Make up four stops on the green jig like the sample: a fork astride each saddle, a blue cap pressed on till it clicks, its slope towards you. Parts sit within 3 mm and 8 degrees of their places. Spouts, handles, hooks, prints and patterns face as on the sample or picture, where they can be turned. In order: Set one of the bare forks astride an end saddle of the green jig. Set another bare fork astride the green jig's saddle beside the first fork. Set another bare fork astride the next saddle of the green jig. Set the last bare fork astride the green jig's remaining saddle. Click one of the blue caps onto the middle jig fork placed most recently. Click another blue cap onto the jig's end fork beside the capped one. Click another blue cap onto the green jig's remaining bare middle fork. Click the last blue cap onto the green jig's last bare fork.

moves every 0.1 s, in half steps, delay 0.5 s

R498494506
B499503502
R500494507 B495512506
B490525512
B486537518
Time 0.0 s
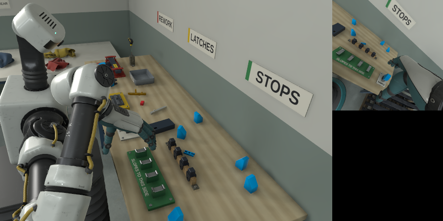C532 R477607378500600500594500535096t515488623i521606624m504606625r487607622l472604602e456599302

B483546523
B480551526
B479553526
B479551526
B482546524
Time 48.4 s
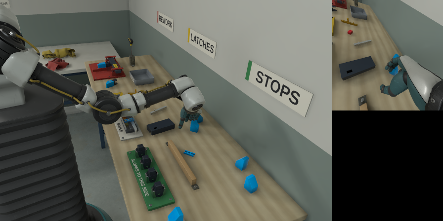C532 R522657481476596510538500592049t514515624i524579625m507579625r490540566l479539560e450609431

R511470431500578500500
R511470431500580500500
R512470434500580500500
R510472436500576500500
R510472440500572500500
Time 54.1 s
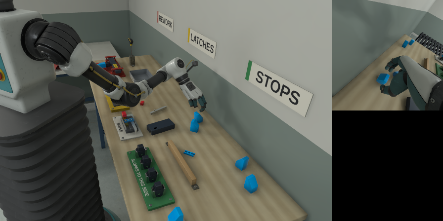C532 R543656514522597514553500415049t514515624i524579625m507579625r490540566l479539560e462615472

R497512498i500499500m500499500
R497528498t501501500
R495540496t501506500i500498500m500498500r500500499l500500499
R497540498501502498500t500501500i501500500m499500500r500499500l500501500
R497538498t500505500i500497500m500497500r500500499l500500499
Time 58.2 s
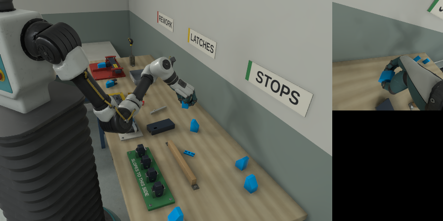C532 R524644507505597525598500480025t515526624i524566625m507566625r490543556l478541551e456631436

R493498502
R498498503500498500500
hold
hold
B499499498
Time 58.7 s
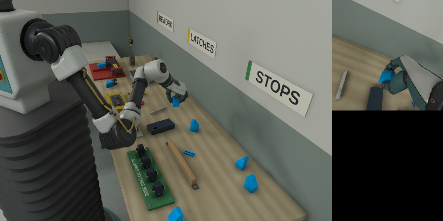C532 R512641504493597525596500527025t515526624i524566625m507566625r490543556l478541551e462626416

B496494489
B491487474
B485480459
B480475447
B477471439
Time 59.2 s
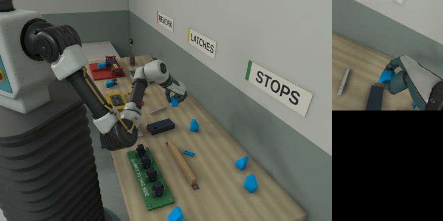C532 R512642504493597525596500529025t515526624i524566625m507566625r490543556l478541551e463626415

B476470436
B477471438
B478473442
B482477451
B487483463
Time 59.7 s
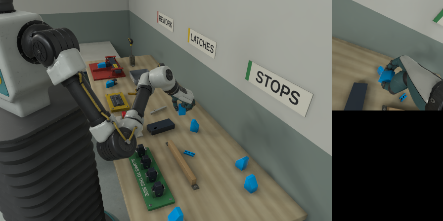C532 R524642476496597525599500516025t515526624i524566625m507566625r490543556l478541551e463625390

B493490479
hold
hold
hold
hold
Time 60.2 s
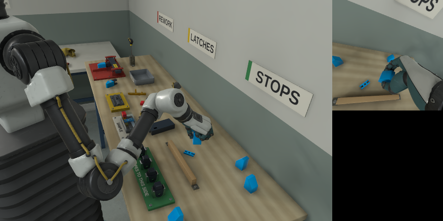C532 R533641429501596526600500495025t515526624i524566625m507566625r490543556l478541551e456626361

hold
hold
Rt504527490l500501500
hold
hold
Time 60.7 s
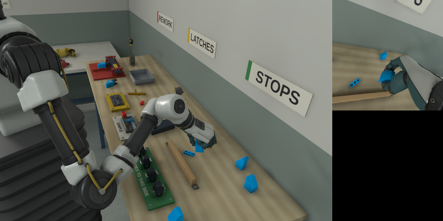C532 R533641425502597526600500493025t515526624i524566625m507566625r490543556l478541551e456626359

R495498506496492499500
R490498510493480500500
R479496519490458500500
R467496525488440499500
R455496527490426497500
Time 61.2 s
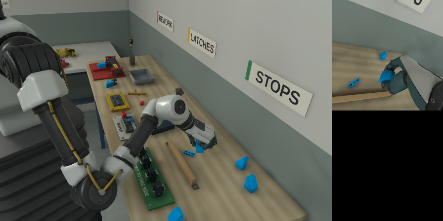C532 R533642424502597526600500493025t515526624i524566626m507566625r490543556l478542551e456626359

R448498524491418496500
R443496520491416496500
R437498518492416494500
R434500516492418491500
R429504512491416488500
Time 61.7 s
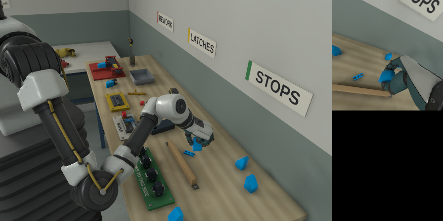C532 R529642427496598519597500523025t515526624i524566626m507566625r490543556l478542551e458623355

R424512506495416494500
R422520502499416504500
R422528497503418520500
R425530494503422532500
R422528492502422531500
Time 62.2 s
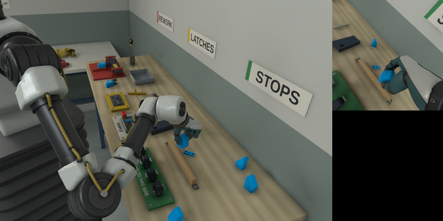C532 R515642431493600506561500579025t515526624i524566626m507566625r490543556l478542551e462612342

R417526491501424523500
R432520492499440512500t502527491
R452512494499462504500
R477504498499482502500
hold
